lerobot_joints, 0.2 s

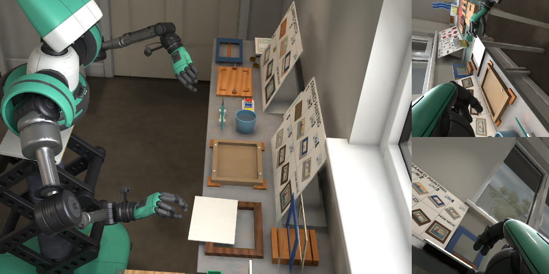R joints 50 61 -107 112 -74 -91 131, 454 -230 35, 93 -4 -37, 37 -3 93, 28, tips 16 26 125, 24 68 125, 6 68 125, -10 40 66, -21 39 60. L joints 2 51 18 127 85 -71 -80, 462 267 177, 65 0 -76, 0 100 -1, 26, tips 15 -18 124, 15 -75 125, 6 -43 74, -10 -40 66, -22 -39 60. Torso joints 213. Base. Camera 536 -1506 1316, -1 79 -61, 100 4 4
{"right_j1.pos": 50.5, "right_j2.pos": 60.9, "right_j3.pos": -107.0, "right_j4.pos": 111.6, "right_j5.pos": -74.3, "right_j6.pos": -91.1, "right_j7.pos": 130.8, "right_grip.pos": 29, "right_thumb_x.pos": 15.5, "right_thumb_y.pos": 25.6, "right_thumb_z.pos": 124.7, "right_index_x.pos": 23.7, "right_index_y.pos": 68.2, "right_index_z.pos": 125.2, "right_middle_x.pos": 6.2, "right_middle_y.pos": 68.5, "right_middle_z.pos": 125.4, "right_ring_x.pos": -9.7, "right_ring_y.pos": 40.2, "right_ring_z.pos": 65.8, "right_little_x.pos": -21.0, "right_little_y.pos": 38.9, "right_little_z.pos": 59.8, "left_j1.pos": 2.4, "left_j2.pos": 51.4, "left_j3.pos": 18.1, "left_j4.pos": 127.4, "left_j5.pos": 85.1, "left_j6.pos": -70.7, "left_j7.pos": -80.2, "left_grip.pos": 27, "left_thumb_x.pos": 15.2, "left_thumb_y.pos": -18.3, "left_thumb_z.pos": 124.1, "left_index_x.pos": 15.1, "left_index_y.pos": -75.1, "left_index_z.pos": 125.5, "left_middle_x.pos": 5.9, "left_middle_y.pos": -43.2, "left_middle_z.pos": 73.9, "left_ring_x.pos": -10.3, "left_ring_y.pos": -40.2, "left_ring_z.pos": 65.9, "left_little_x.pos": -21.8, "left_little_y.pos": -39.5, "left_little_z.pos": 59.8, "t1.pos": 212.5, "forward.pos": 0.0, "left.pos": 0.0, "turn_left.pos": 0.0}

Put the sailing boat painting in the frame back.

{"right_j1.pos": 48.1, "right_j2.pos": 55.2, "right_j3.pos": -106.6, "right_j4.pos": 102.0, "right_j5.pos": -79.4, "right_j6.pos": -96.6, "right_j7.pos": 134.4, "right_grip.pos": 29, "right_thumb_x.pos": 15.4, "right_thumb_y.pos": 25.6, "right_thumb_z.pos": 124.7, "right_index_x.pos": 23.7, "right_index_y.pos": 68.2, "right_index_z.pos": 125.2, "right_middle_x.pos": 6.1, "right_middle_y.pos": 69.0, "right_middle_z.pos": 125.7, "right_ring_x.pos": -9.7, "right_ring_y.pos": 40.2, "right_ring_z.pos": 65.8, "right_little_x.pos": -20.7, "right_little_y.pos": 38.9, "right_little_z.pos": 59.9, "left_j1.pos": 2.3, "left_j2.pos": 51.4, "left_j3.pos": 18.2, "left_j4.pos": 127.4, "left_j5.pos": 85.1, "left_j6.pos": -70.7, "left_j7.pos": -80.3, "left_grip.pos": 27, "left_thumb_x.pos": 15.2, "left_thumb_y.pos": -17.8, "left_thumb_z.pos": 124.4, "left_index_x.pos": 15.1, "left_index_y.pos": -75.7, "left_index_z.pos": 125.3, "left_middle_x.pos": 5.8, "left_middle_y.pos": -43.2, "left_middle_z.pos": 74.0, "left_ring_x.pos": -10.3, "left_ring_y.pos": -40.3, "left_ring_z.pos": 66.1, "left_little_x.pos": -21.3, "left_little_y.pos": -39.7, "left_little_z.pos": 59.9, "t1.pos": 212.5, "forward.pos": -0.1, "left.pos": 0.0, "turn_left.pos": 0.0}
